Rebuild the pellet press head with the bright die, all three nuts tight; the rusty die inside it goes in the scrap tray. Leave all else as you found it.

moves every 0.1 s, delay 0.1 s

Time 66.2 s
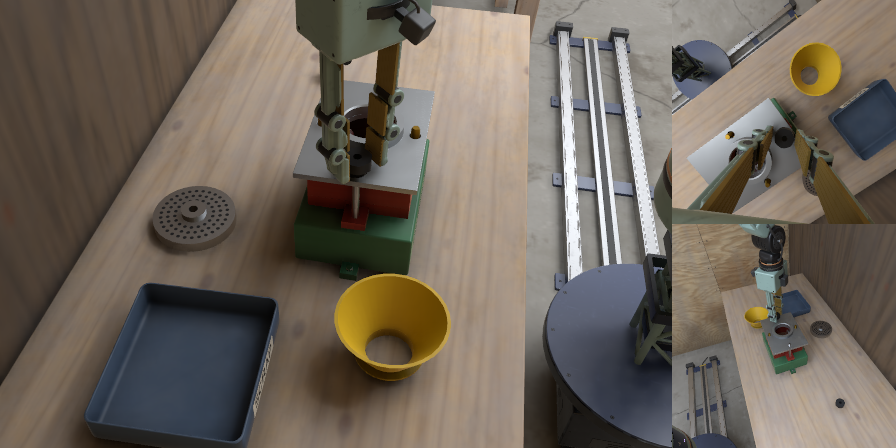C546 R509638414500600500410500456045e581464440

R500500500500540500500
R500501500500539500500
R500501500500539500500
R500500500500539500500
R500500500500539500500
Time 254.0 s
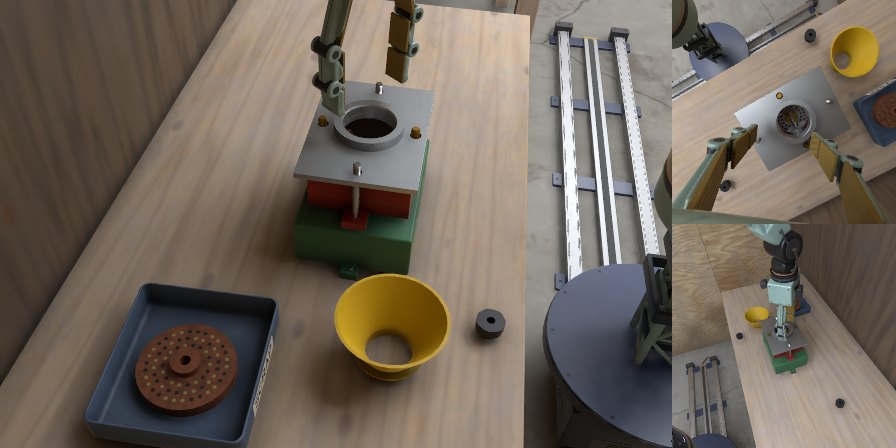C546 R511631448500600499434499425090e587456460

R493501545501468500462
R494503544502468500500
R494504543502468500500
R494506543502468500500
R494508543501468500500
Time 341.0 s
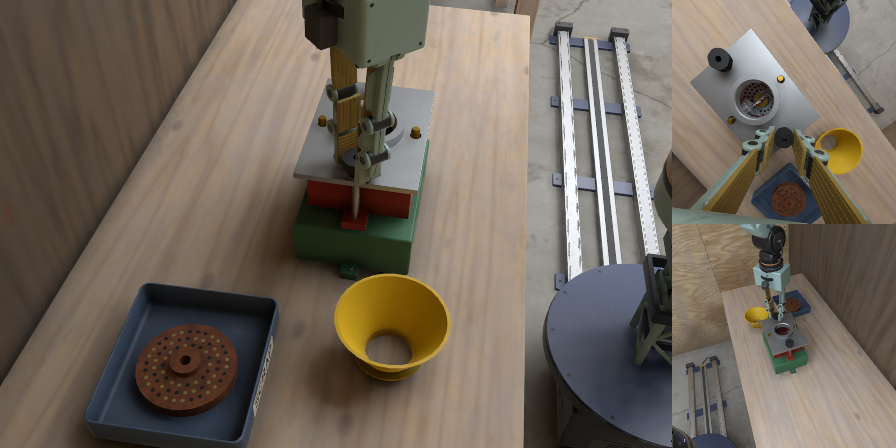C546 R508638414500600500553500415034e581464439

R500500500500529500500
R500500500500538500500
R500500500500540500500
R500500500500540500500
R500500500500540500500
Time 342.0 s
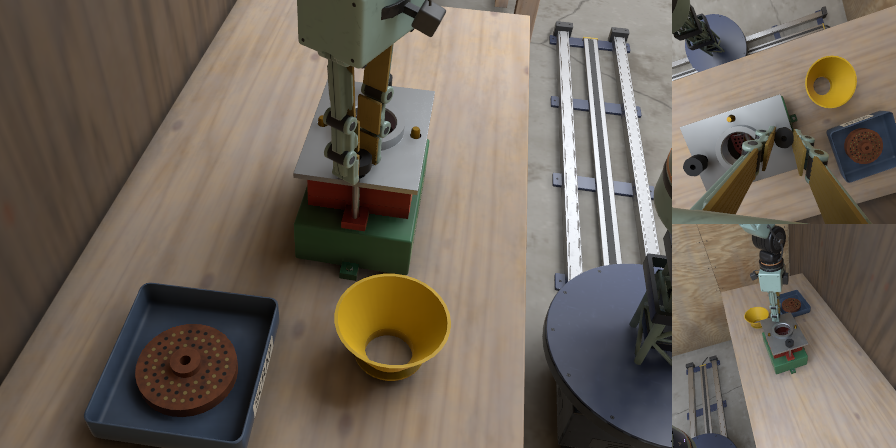C546 R508638414500600500428500431034e581464439

R500500500500540500500
R500500500500540500500
R500500500500540500500
R500500500500541500500
R500500500500541500500
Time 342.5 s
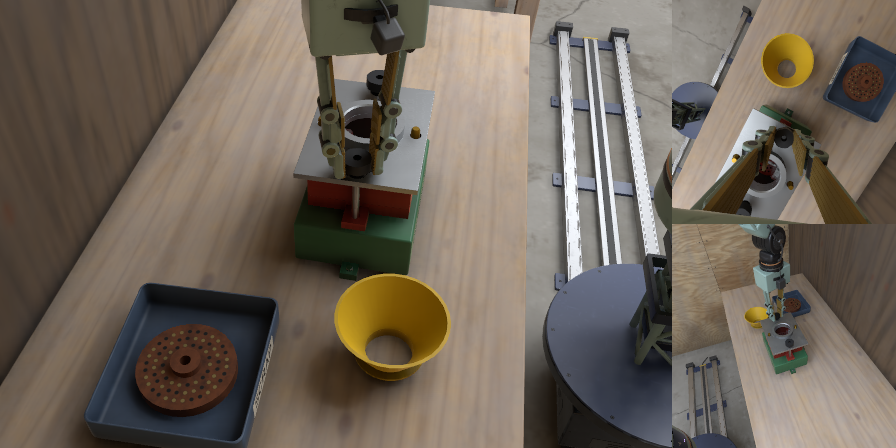C546 R508638414500600500400500500034e581464439

R500499500500541500500
R500499500500537500500
R500499500500522500500
hold
hold
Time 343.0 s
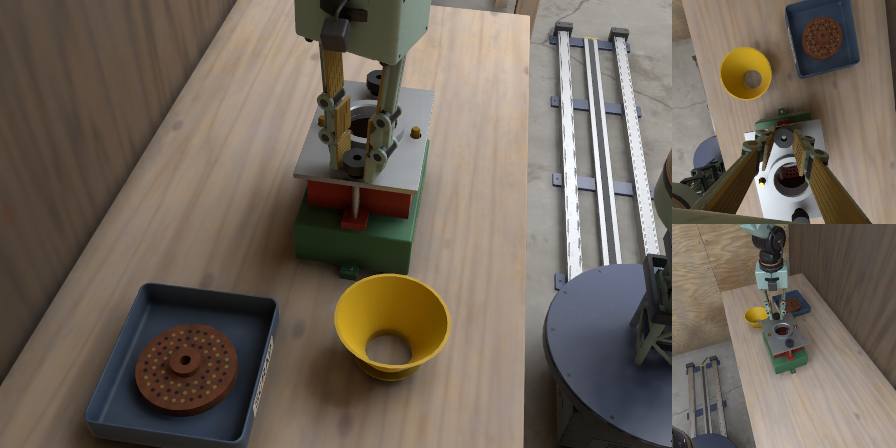C546 R508638414500600500415500552034e581464439

R500500500500502500513
hold
hold
hold
hold
hold
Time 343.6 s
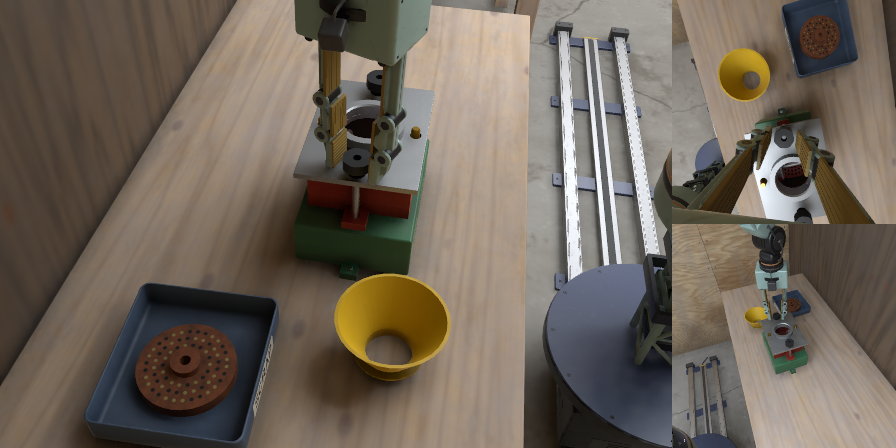C546 R508638414500600500416500554048e581464439

hold
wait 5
R500491500
R500481501500498500500
R502474505500491500500
R502477511500483500505
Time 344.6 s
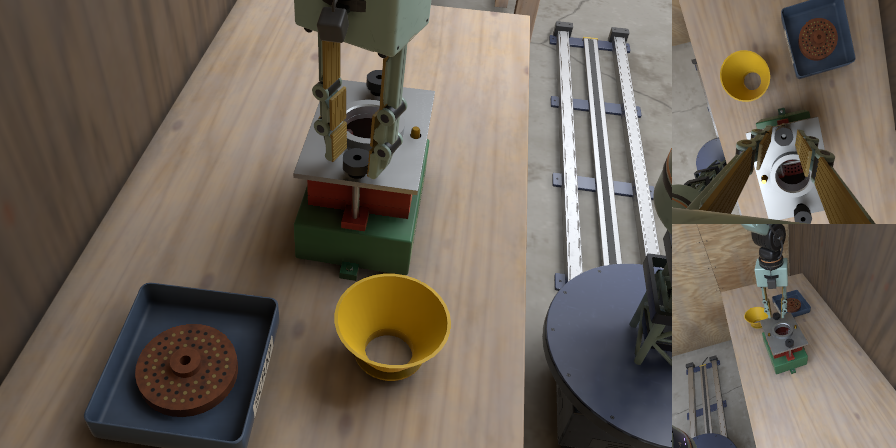C546 R509632414500600500414500551048e585461441

R503482517500474500500
R505487521500468500500
R505491523500465499500
R505492525501464499500
R504495525501464500500
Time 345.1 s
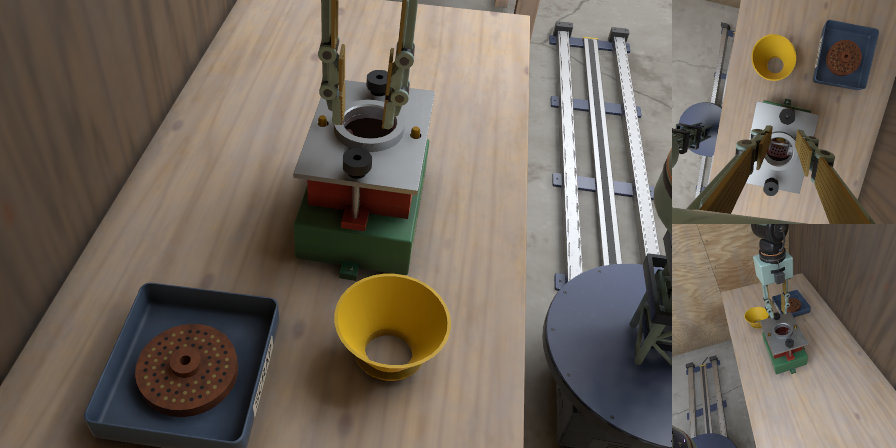C546 R511624424500600499400500498048e591455449

R505495525501464500500
R505496525501463500500
R506498525501463499500
R506499526501464499500
R505499526501464500500
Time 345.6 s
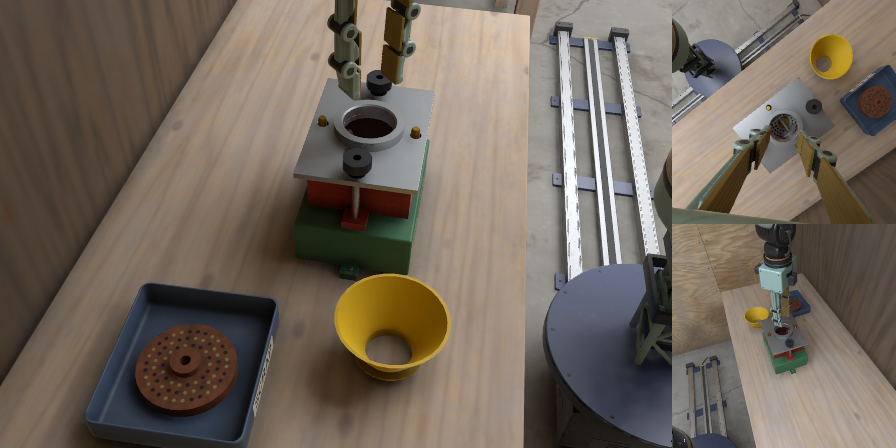C546 R514622438500600499425499434053e594452457

R505500525501464500500
R506502525501464500500
R505505525501464500500
R505507524501466500500
R504511518501473500500
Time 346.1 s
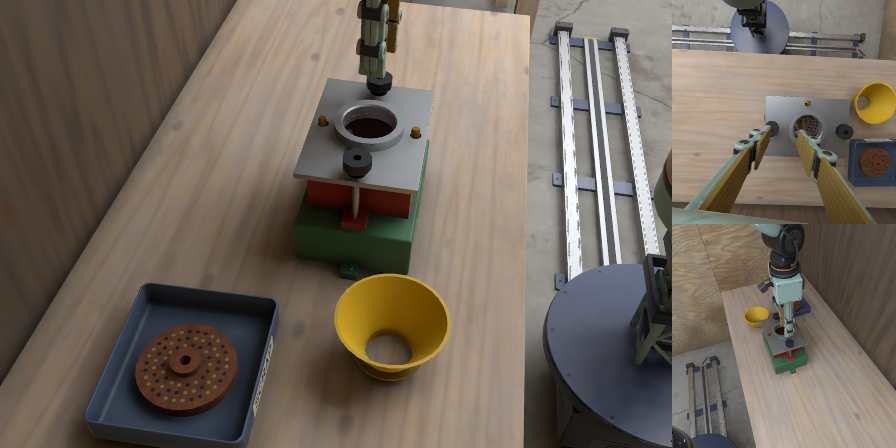C546 R516623452500600499484499401053e595451464

R503513512502482500500
R501509506502491500500
hold
hold
hold
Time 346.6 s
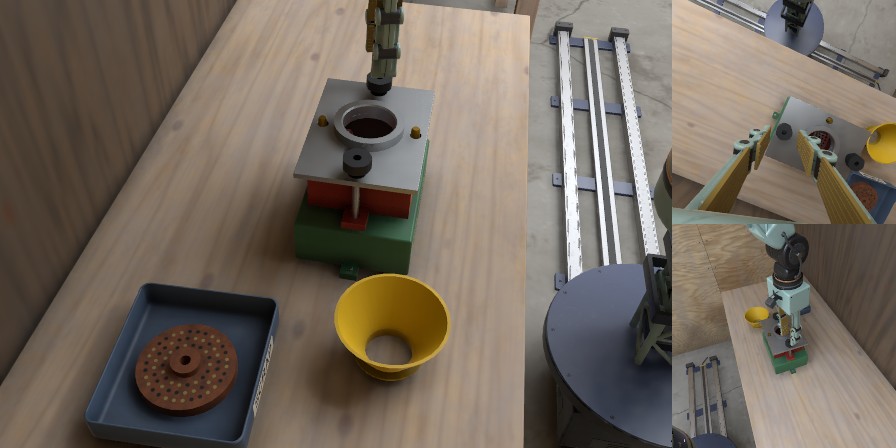C546 R517628457500600500508500400053e593452465

R500506499
R500513499
R500520500
R500522500
R500518500
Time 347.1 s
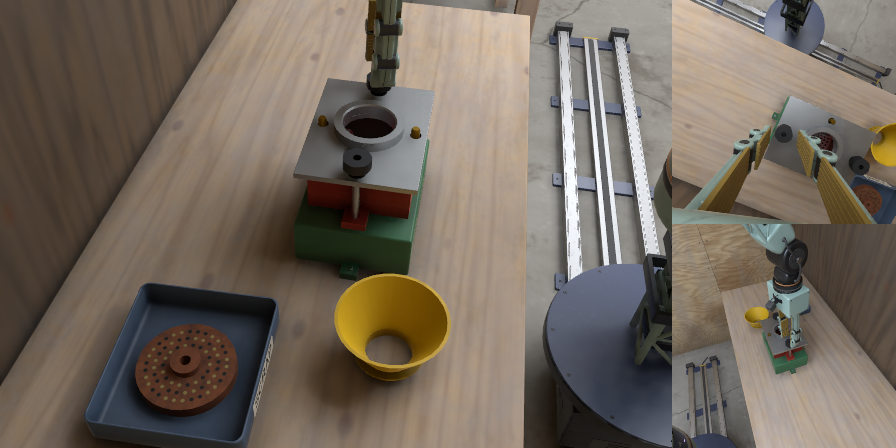C546 R517634457500600500507500400053e587456464

R500511500
R500504500
hold
R500500500
R500500500500500500460
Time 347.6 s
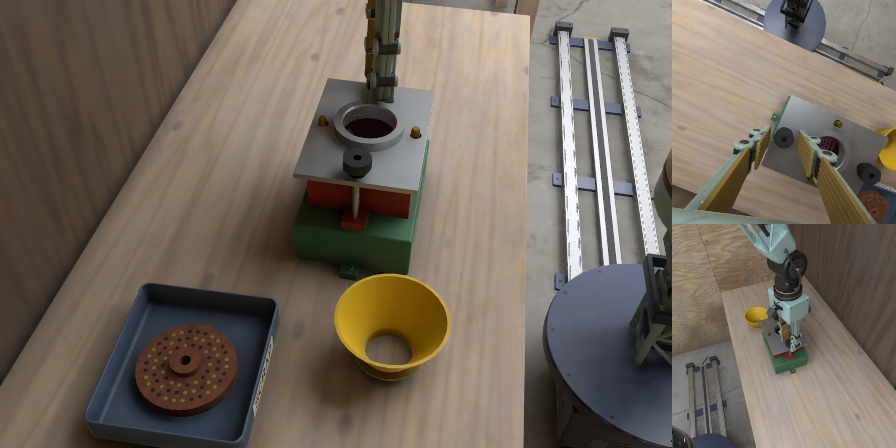C546 R517638457500600500507500400053e585457464

R500500500500500500460
R500500500500500500460
hold
R500500500500500500460
hold
hold
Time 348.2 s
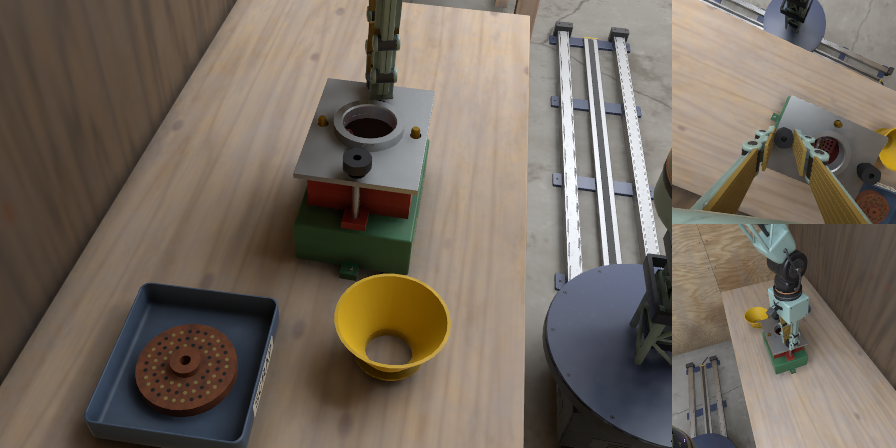C546 R517638457500600500507500400034e585457464

hold
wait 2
R500500500500517500500
R500500500500533500500
R500500500500539500500
R500500500500540500500
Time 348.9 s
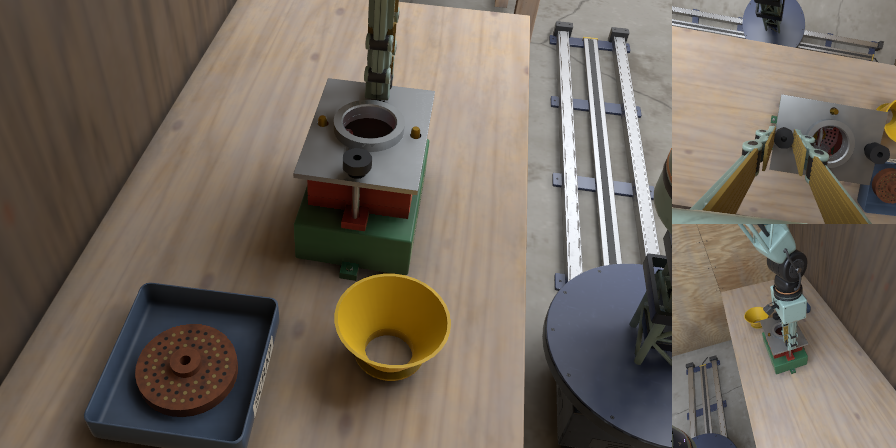C546 R517638457500600500468500405034e585457464

R500500500500540500500
R500500500500540500500
R500500500500540500500
R500500500500540500500
R500500500500540500500
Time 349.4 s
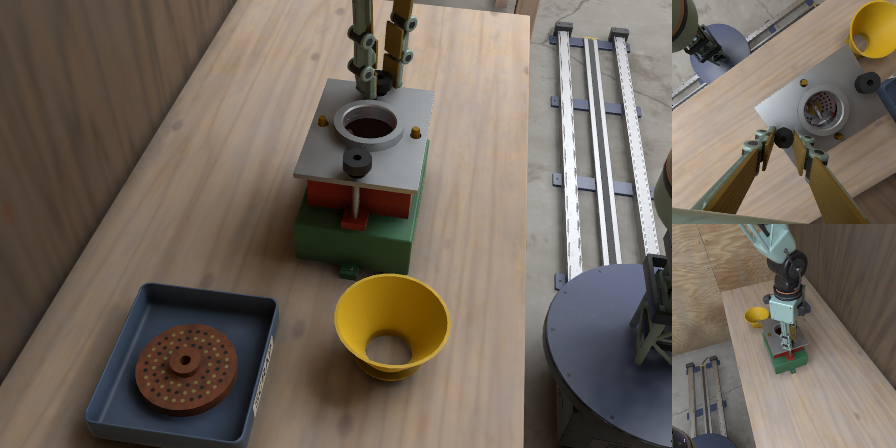C546 R517638457500600500412500453034e585457464

R500500500500540500500
R500500500500540500500
R500500500500540500500
R500500500500541500500
R500500500500541500500
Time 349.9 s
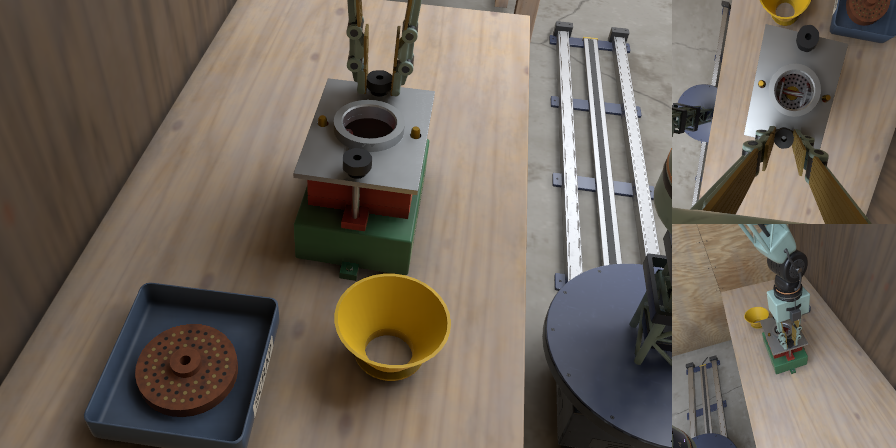C546 R517638457500600500403500526034e585457464

R500499500500541500500
R500499500500539500500
R500499500500527500500
hold
R500499500500503500500
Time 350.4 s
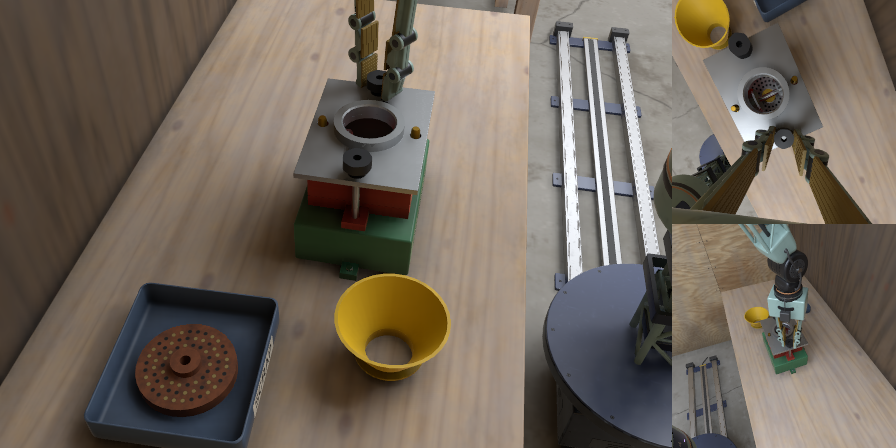C546 R517638457500600500429500570034e585457464

hold
R500499500500502500513
hold
hold
R500500500
hold
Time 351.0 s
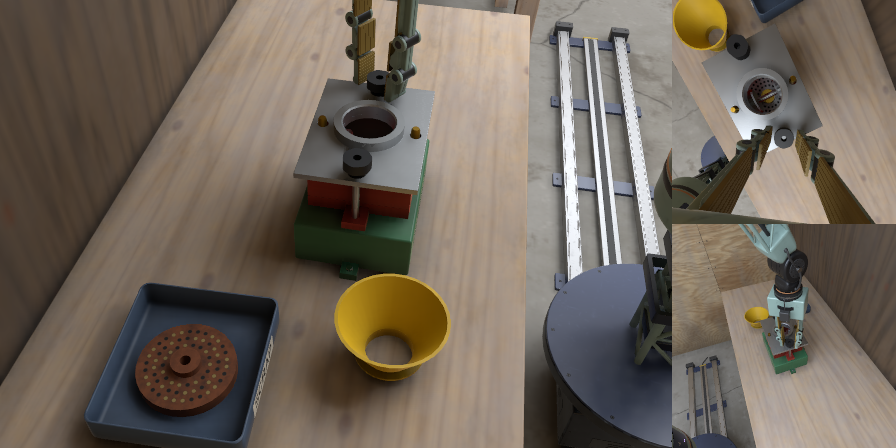C546 R517638457500600500430500572048e585457464

hold
hold
R500491500
R500481499
R501477495500499500500
R500480488500497500540
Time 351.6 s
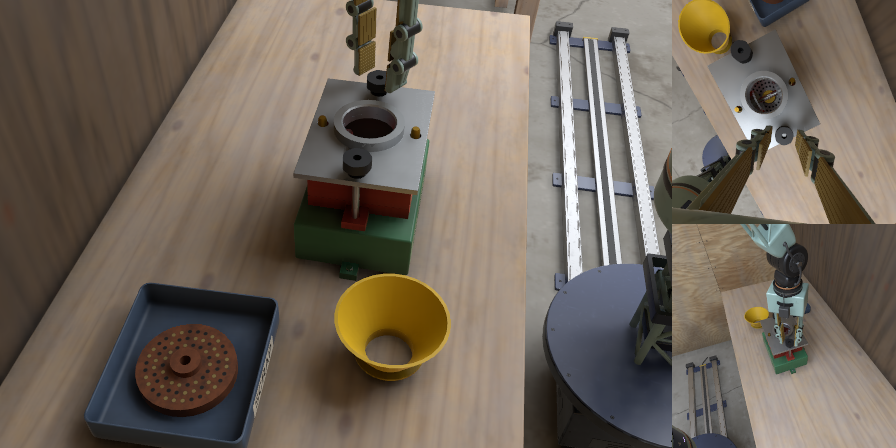C546 R517632456500600500430500571048e590454464

R500483472500491500540
R501486455500485500540
R500492444500481500540
R500496440500479499540
R500500438499477499540
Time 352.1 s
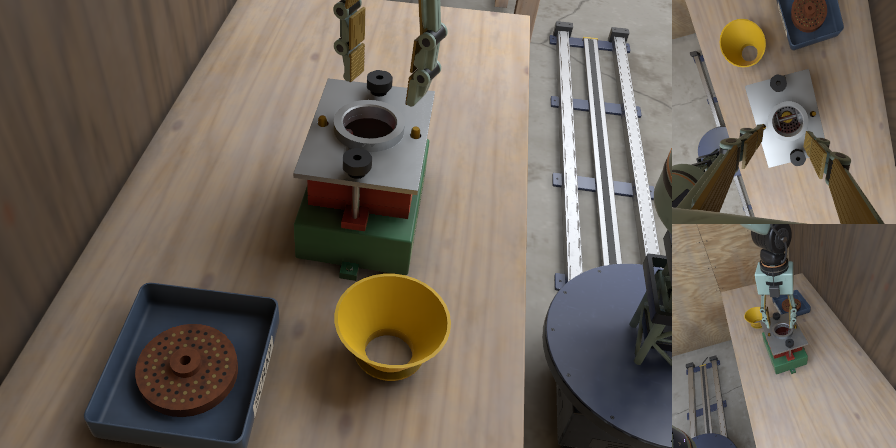C546 R518625432500600501413499549087e594453451

R500503438498477500540
R501507439498478500540
R500510438498478500540
R500515439498477500534
R501520442498477500500
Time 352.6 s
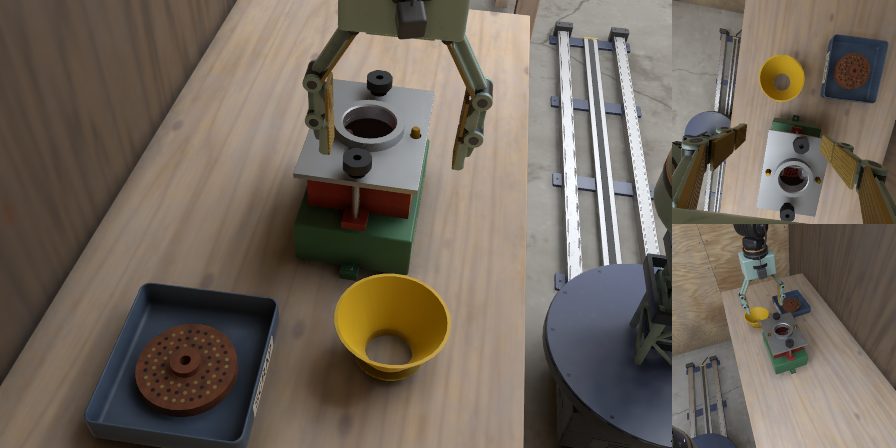C546 R518629398500600502400500508153e591459432

R500527445497478500500
R500533449497478500500
R499540460498479500500
R500544471498482500500
R500537484497489500500
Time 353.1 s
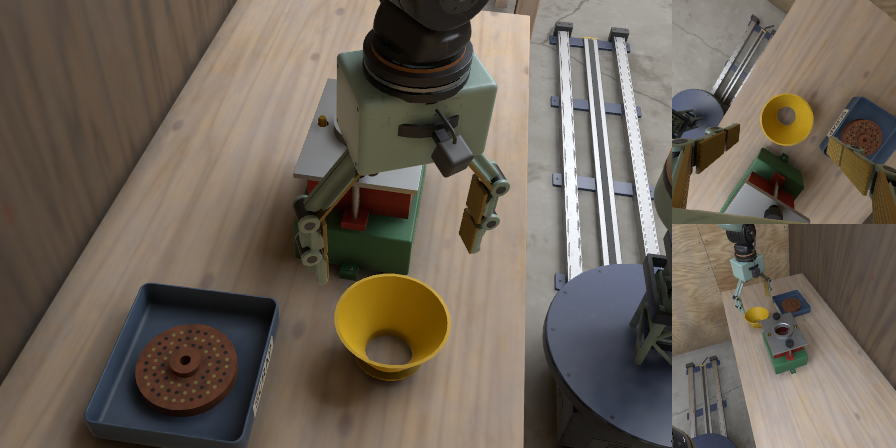C546 R518648374501600502405501468159e582473413

R500525494497495501500
R500512500
hold
hold
hold
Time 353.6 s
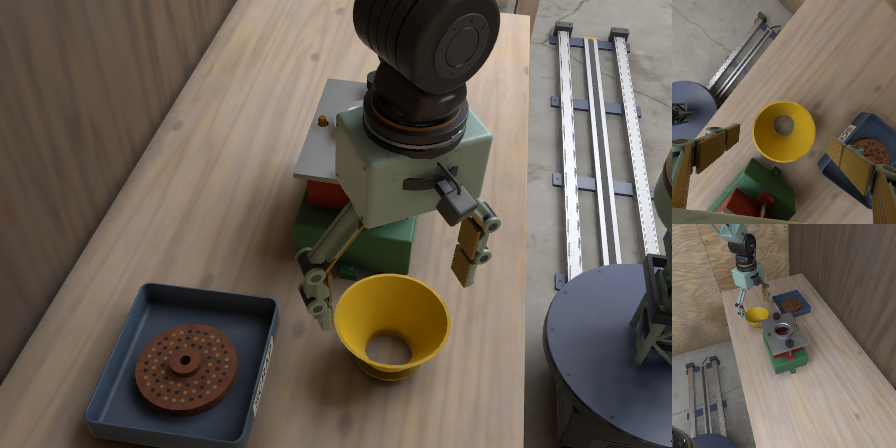C546 R518654373500600500407500464159e579476411

R500508500
R500516500
R499524500
R499525500
R500521500500500500500
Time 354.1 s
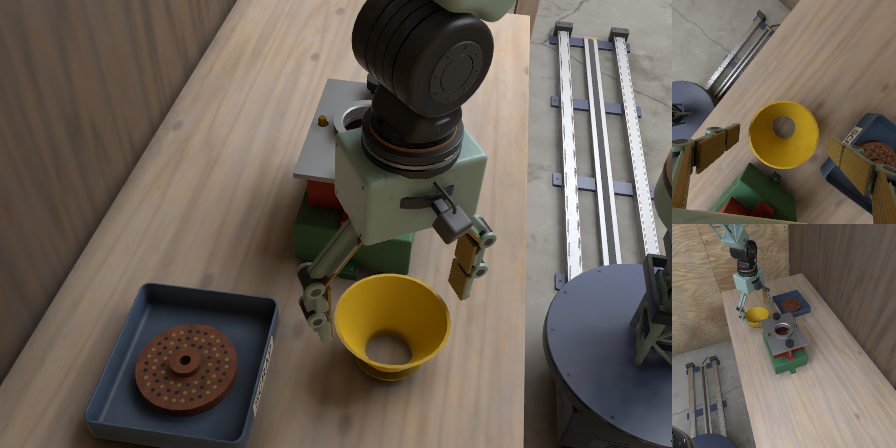C546 R518663373500600500407500464159e575482409

R500514500
hold
R500502500
hold
R500500500500500500472
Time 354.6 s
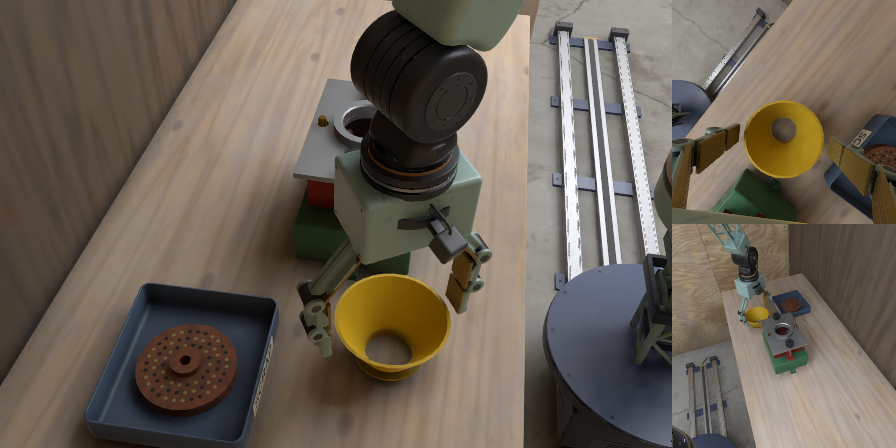C546 R518667373500600500407500464159e573484408

hold
hold
hold
hold
hold
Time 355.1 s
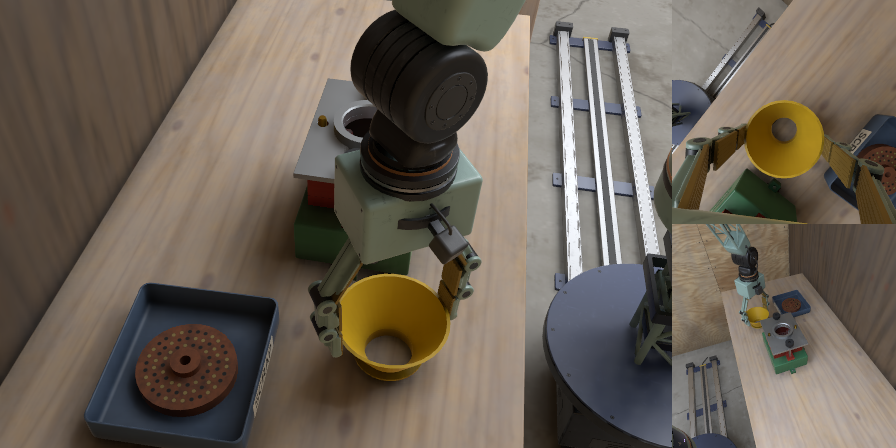C546 R518667373500600500407500464134e573484408

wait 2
R500490500
R500477501500498500500
R500460503500493500500
R499448506500488500500
R499441513500485499500
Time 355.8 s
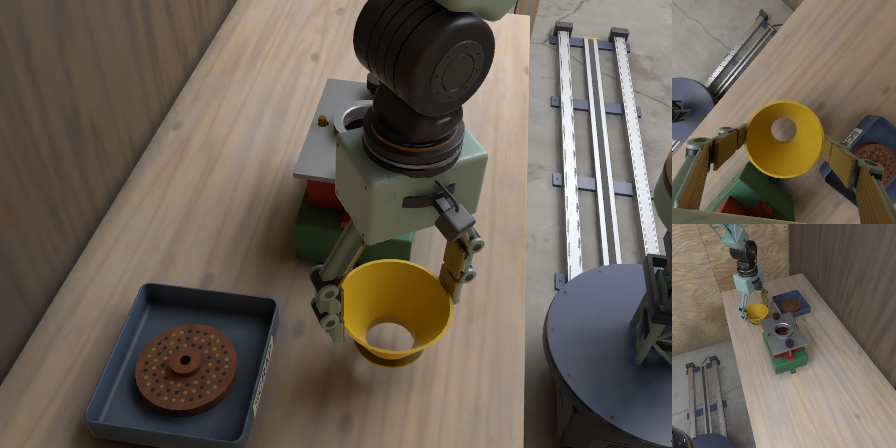C546 R518655373499600500410499457134e581474413

R499441519500484499500
R498445527501483499500
R497448534501483499500
R496454542501483499500
R496461549501483499500
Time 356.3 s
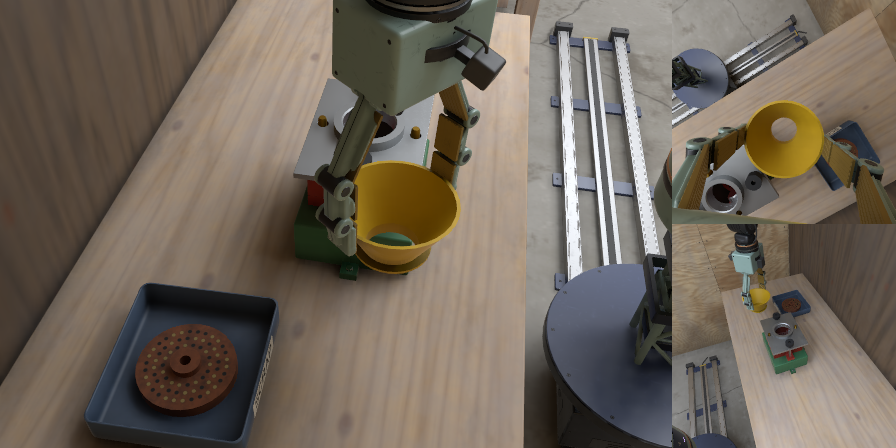C546 R517625387500600499427499431134e594458431

R495471555501483500500
R495480559502483500500
R495490561502483499500
R495498561502484499500
R495510557502485500500
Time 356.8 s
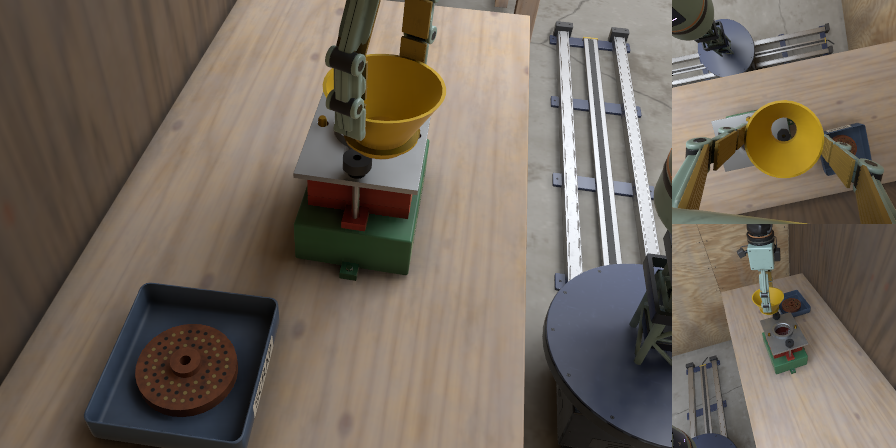C546 R514613418500600498454498411134e599451449

R496519548503487500500
R498523530503492500500
R499521513
R500512503
hold
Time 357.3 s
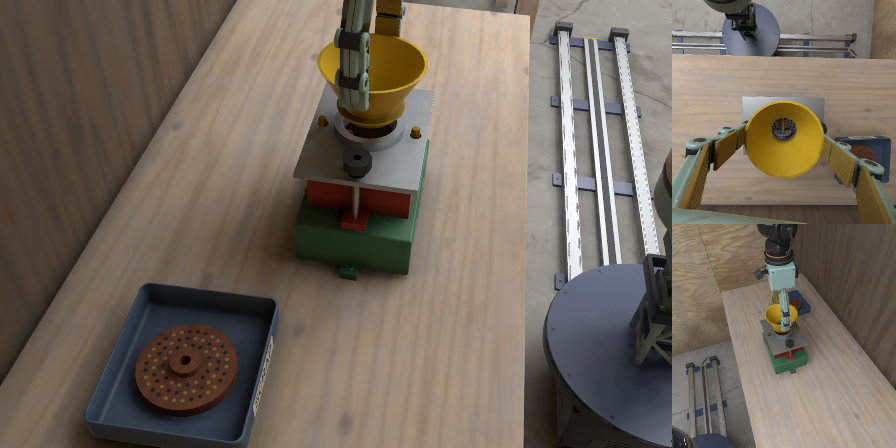C546 R513622435501600499468500405134e593453454

hold
hold
R500503500
R500506500
R500508500
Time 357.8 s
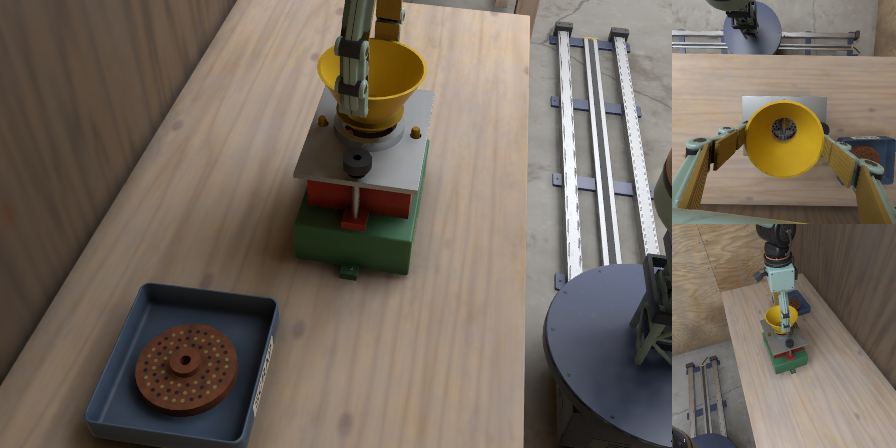C546 R513623435500600500468500405134e592454454

R500508500
R500507500
R500506500
hold
hold
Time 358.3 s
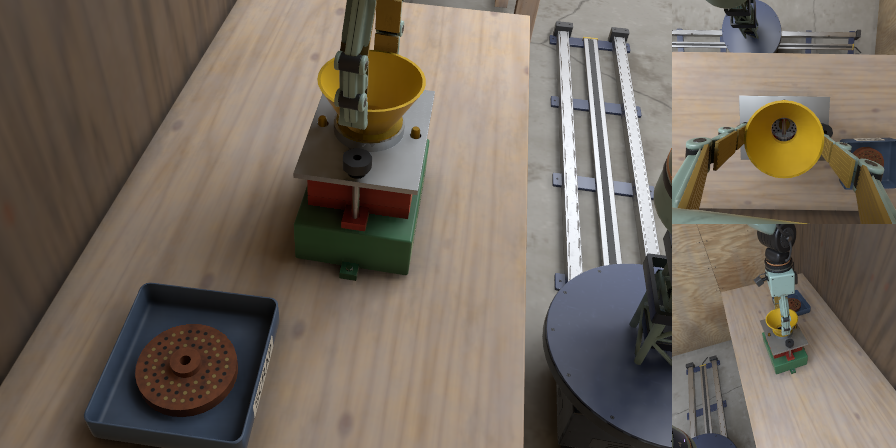C546 R513627435500600500468500405134e590455453

R500501500500500500513
hold
hold
hold
hold
R500500500
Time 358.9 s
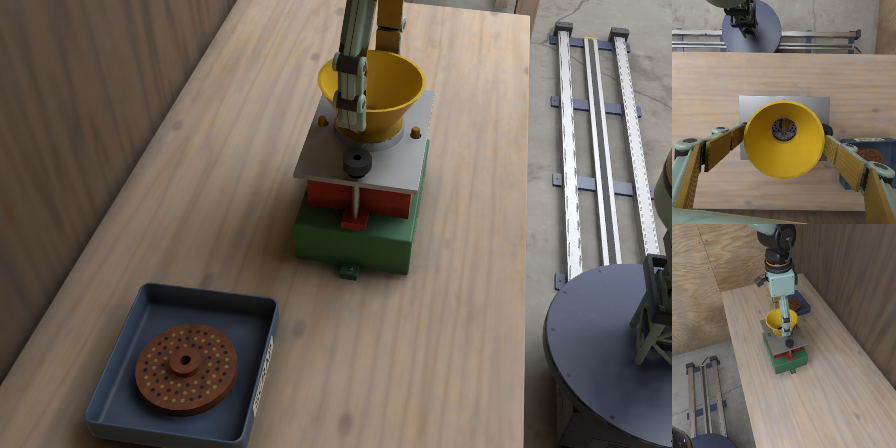C546 R513628435500600500468500405147e590455453

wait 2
R500492500500500500529
R501483500
R505473501
R511468502
R522467505500500500500
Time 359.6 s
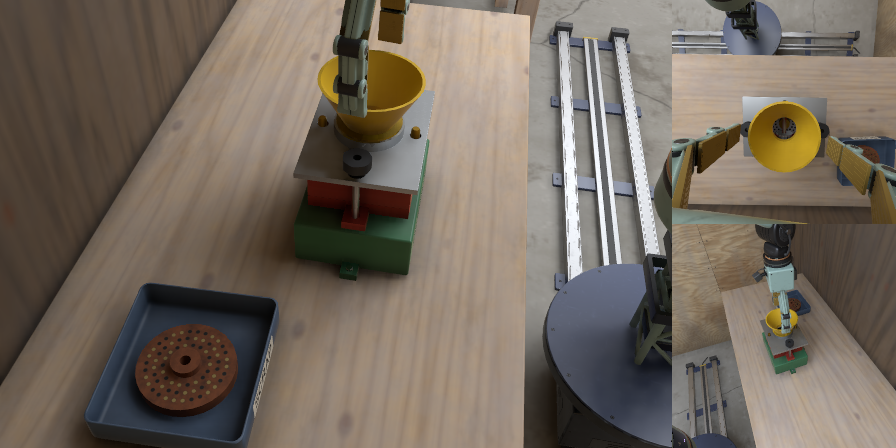C546 R514619435500600500468500405171e598450455

R532472507
R537480509
R536486508
R529491506
R519495504
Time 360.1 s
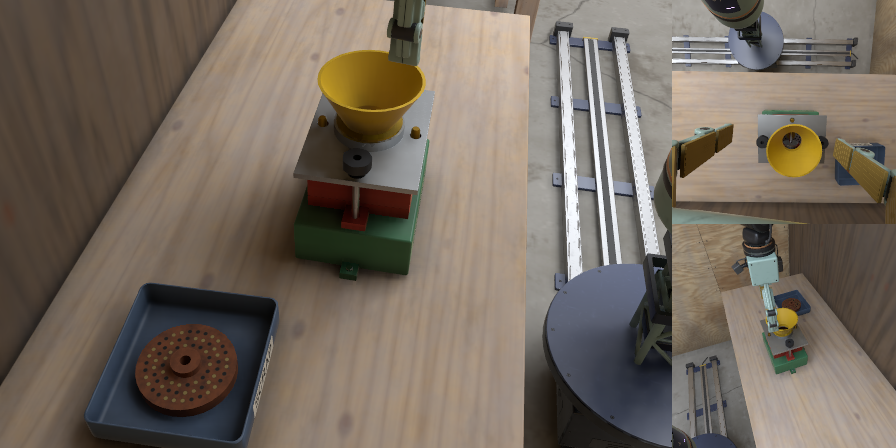C546 R531607439498600500468499405176e618441460

R509499502
hold
hold
hold
hold
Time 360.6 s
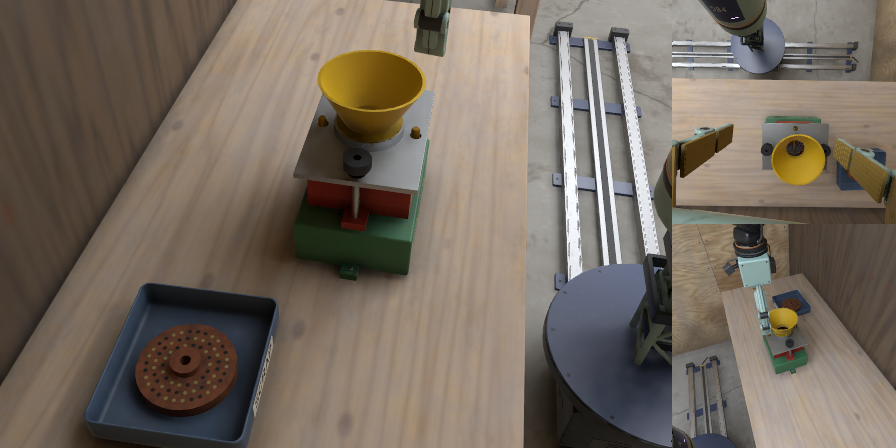C546 R535606440500600500468500405176e619440460

hold
hold
hold
hold
hold
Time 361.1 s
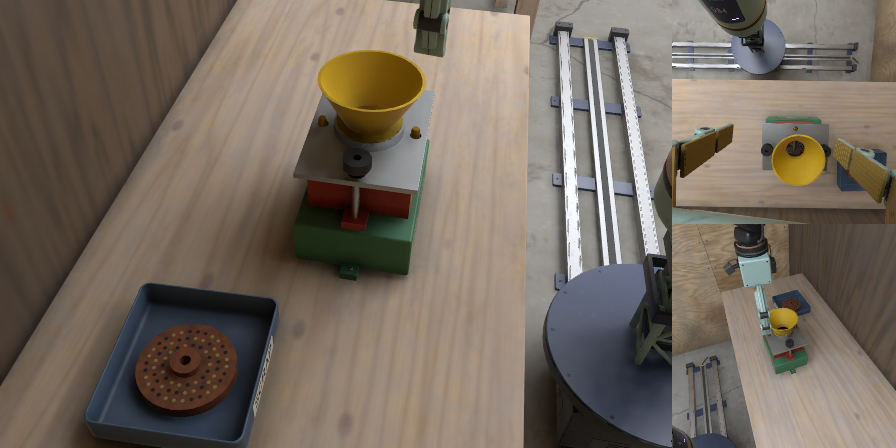C546 R535606440500600500468500405176e619440460

hold
hold
hold
hold
hold
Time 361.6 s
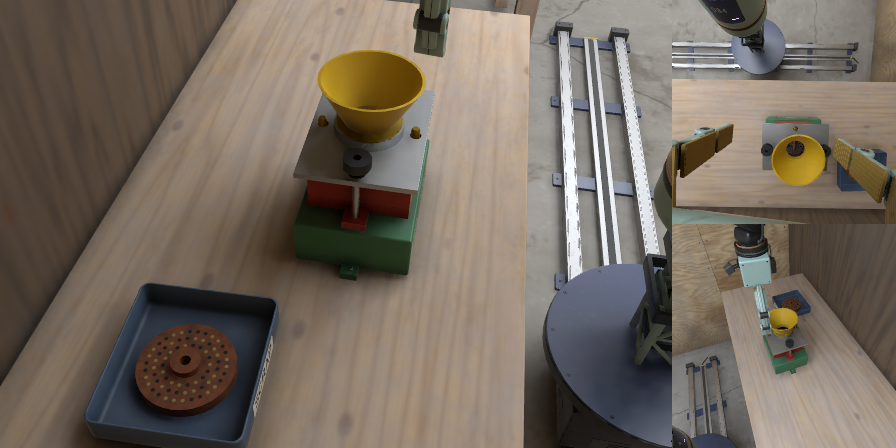C546 R535606440500600500468500405176e619440460

done
